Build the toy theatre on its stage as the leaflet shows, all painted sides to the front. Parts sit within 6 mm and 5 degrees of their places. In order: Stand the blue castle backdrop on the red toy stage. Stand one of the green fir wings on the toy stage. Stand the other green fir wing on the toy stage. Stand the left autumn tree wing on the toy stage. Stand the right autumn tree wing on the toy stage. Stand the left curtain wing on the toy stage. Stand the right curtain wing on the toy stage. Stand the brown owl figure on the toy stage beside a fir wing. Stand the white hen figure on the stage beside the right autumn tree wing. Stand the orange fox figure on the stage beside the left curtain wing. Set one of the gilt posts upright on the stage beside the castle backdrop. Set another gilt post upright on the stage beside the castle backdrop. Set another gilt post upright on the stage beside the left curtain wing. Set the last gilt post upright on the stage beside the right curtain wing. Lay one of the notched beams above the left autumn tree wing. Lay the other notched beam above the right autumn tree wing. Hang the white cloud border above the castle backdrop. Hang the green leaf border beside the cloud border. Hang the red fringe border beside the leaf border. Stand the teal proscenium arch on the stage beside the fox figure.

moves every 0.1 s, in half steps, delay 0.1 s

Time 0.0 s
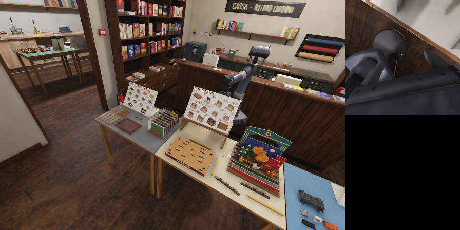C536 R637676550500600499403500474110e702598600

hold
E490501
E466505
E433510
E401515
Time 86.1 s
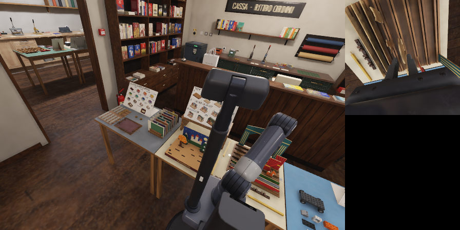C536 R698706429500600501552500585024e643601383

R500538500
R499540498
R499530498
R499524496
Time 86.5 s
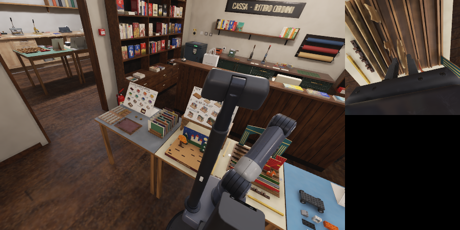C536 R698714429499600501553500585024e646604385

R497520499
hold
R499502498
R499498498500500500476
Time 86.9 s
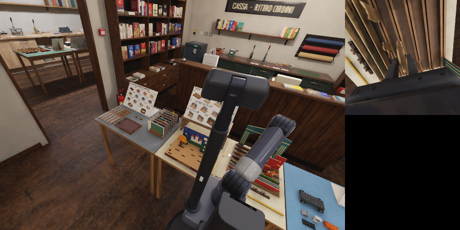C536 R698716429500600501553500585024e647605386

hold
hold
hold
hold
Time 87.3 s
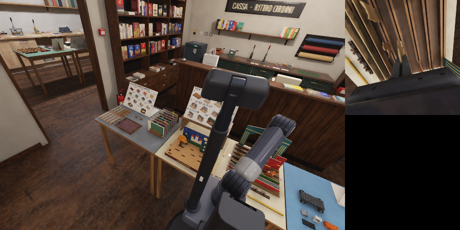C536 R698716429499600501553500585004e647606386

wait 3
R496486499
R492472503
R492460501
R492452503
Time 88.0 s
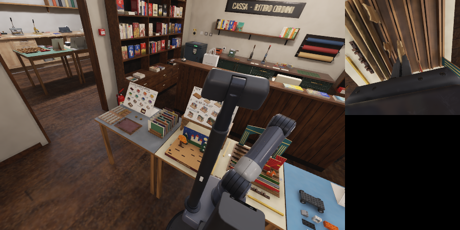C536 R697714429499600501553500585003e645604385

R478450510
R457452522
R431460533
R416466539
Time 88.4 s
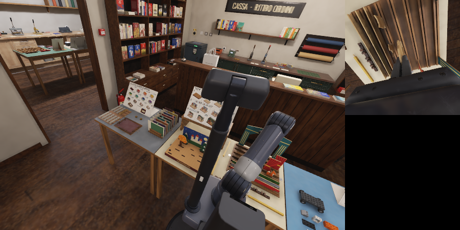C536 R692703432500600501552500585003e639599384

R405472543
R404480541
R402486535
R400488529
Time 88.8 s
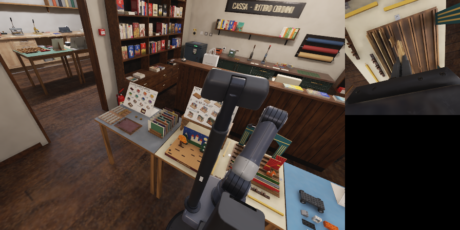C536 R672698441500600501552500585003e628593385

R397490520
R397492509
R394496500
R394498494
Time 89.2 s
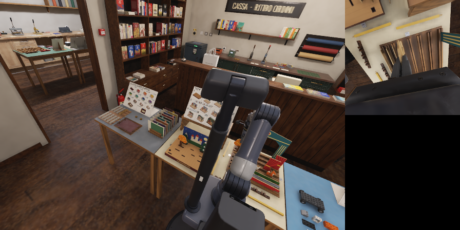C536 R649696446500600501553500585003e617588384

R395500487
R394502483
R396504482
R393504481
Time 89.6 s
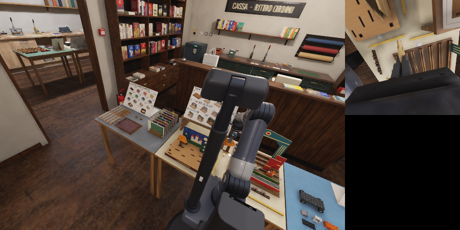C536 R626696444500600501553500585003e606584380

R397506484
R396510488
R397516497
R400520504
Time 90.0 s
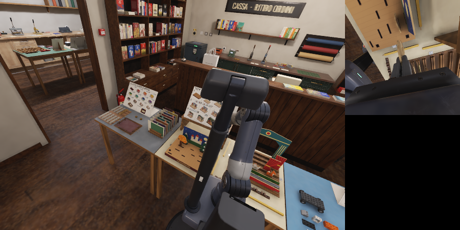C536 R602698440500600501553500585003e597582378

R416530509
R436538512
R463536509
R484526504
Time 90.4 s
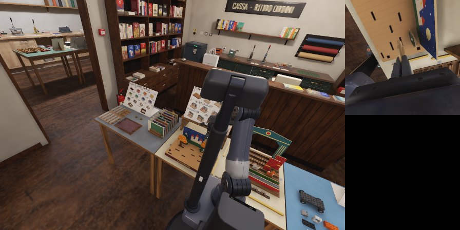C536 R584704442499600500553500585003e590585383

R497514499
hold
hold
hold
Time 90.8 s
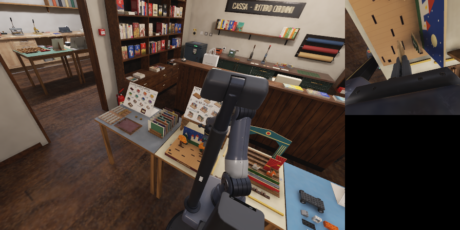C536 R581708443499600500553500585003e589586386

hold
hold
R504498499
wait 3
R501500497
R501502497
R502504499
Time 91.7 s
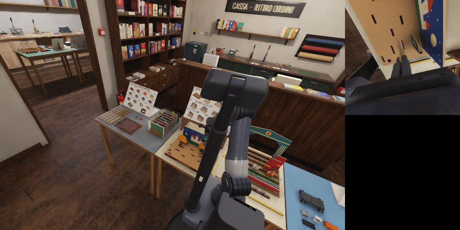C536 R582708443499600500553500585003e589586386

R502506499
R502508499
R501508497
R501508497
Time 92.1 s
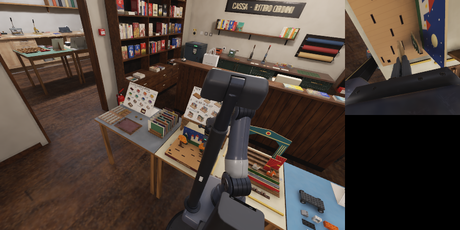C536 R582710443499600500553500585003e589587388

R501508497
R501510497
R501510497
R501508497
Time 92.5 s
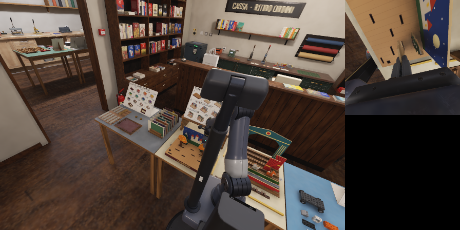C536 R582712443499600500553500585003e589588389

R502508499
R502508499
R501508497
R501508497
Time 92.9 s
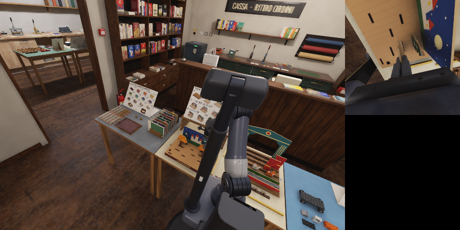C536 R582714443499600500553500585003e589589391

R501508497
R501506497
hold
hold
R501498497
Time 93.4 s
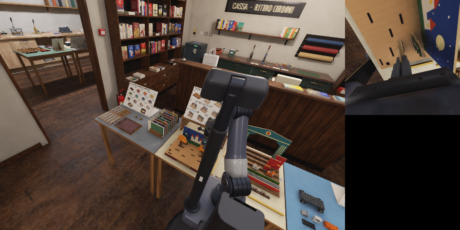C536 R582715443499600501553500585003e589589392

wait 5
R502500499500500500513
hold
hold
hold
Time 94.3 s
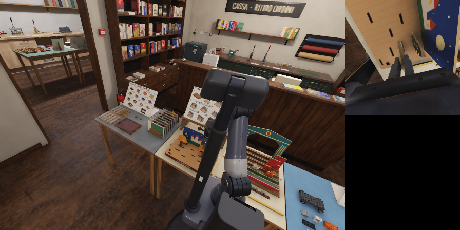C536 R582716443499600500553500585016e589589392

R501490497
R502478495
R512466492
R524460485
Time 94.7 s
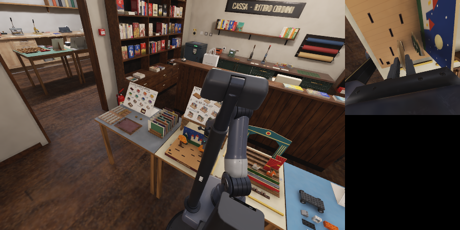C536 R582713442499600501553500585016e589588390

R543458478
R564458471
R584464468500500500508
R597474467
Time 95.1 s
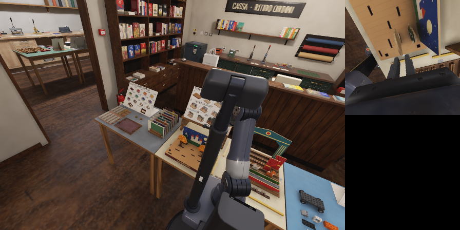C536 R591705438499600501553500585016e593583381

R602484472
R608488474
R605492479
R608494480
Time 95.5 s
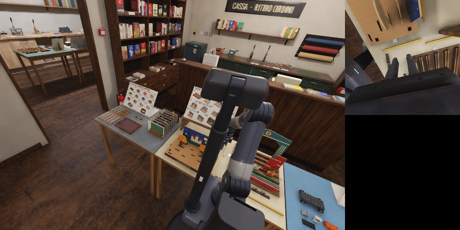C536 R613700432498600501553500585024e601581374

R608496482
R608496482
R609496484
R609496484
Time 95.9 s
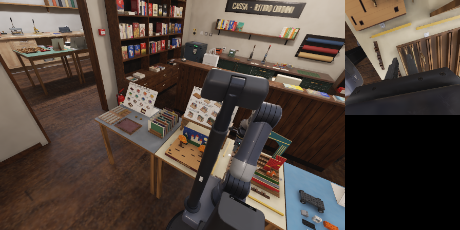C536 R637699429498600501553500585024e610582374

R609496484
R607496485
R607498485
R609498484
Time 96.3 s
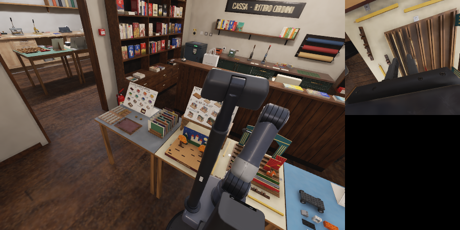C536 R660698425499600501553500585024e620585375

R605498486
R605498486
R605500486
R605502486
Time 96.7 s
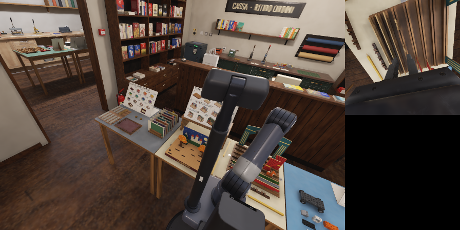C536 R684698422499600501552500585024e633591376

R603508484
R601518485
R581528488
R549536493
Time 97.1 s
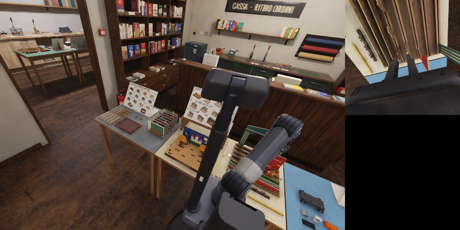C536 R707700420499600501552500585024e646600378

R522532496
R506514498
hold
hold
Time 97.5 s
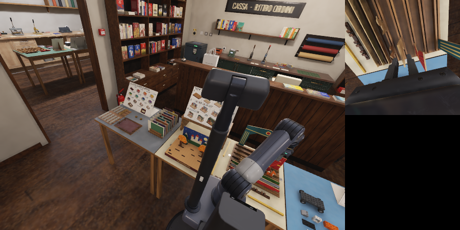C536 R714706419499600501552500585024e652606379

hold
hold
R496498499
hold
hold
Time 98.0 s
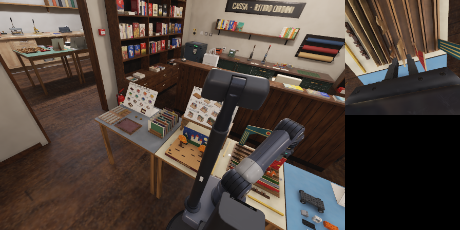C536 R714706419500600501552500585024e652606379

hold
R497520499
R497538499
R497538499
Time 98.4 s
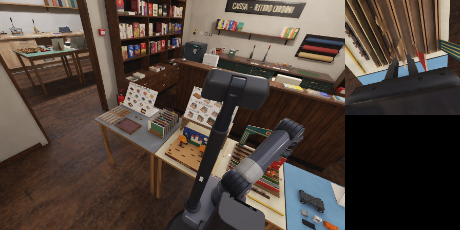C536 R714709419499600501552500585024e652606379

R499528498
R499524498
R499518498
hold
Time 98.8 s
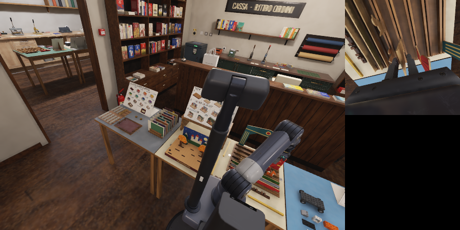C536 R714716419499600501553500585024e655610380

R497502499
R497500499500500500476
hold
R500498500
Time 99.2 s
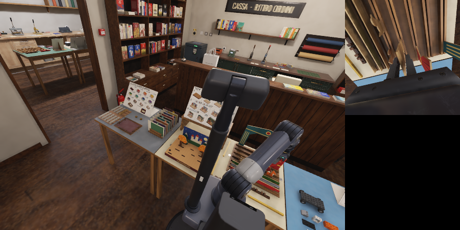C536 R714717419499600501553500585009e655610381

hold
hold
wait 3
R499484498
R499470498
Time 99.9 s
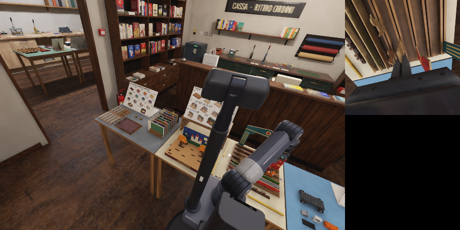C536 R714717419499600501553500585003e655610381

R495456498
R489446500
R467434508
R441430515
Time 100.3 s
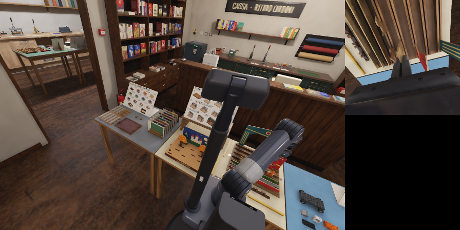C536 R713708419500600501552500585003e652606379

R419434516
R410446515
R404458515
R400466512
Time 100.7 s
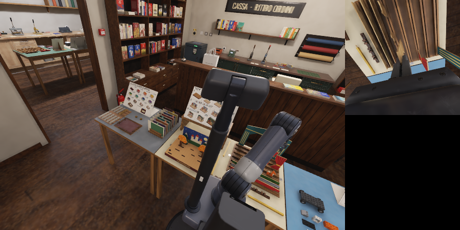C536 R697694422500600501552499585003e639594377

R396476507
R395484504
R394492502
R393496502
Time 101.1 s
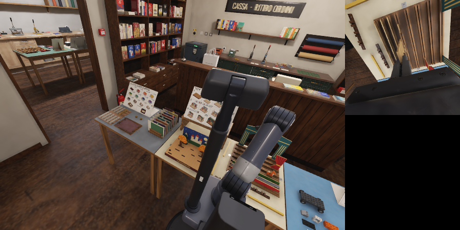C536 R675689425500600501553499585003e624586373

R392500501
R394502500
R394504502
R394506502
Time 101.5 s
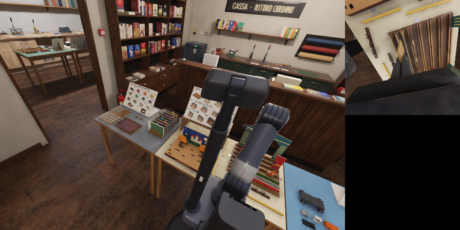C536 R651689425500600501553499585003e612581368

R394506502
R394506502
R395506504
R393506504
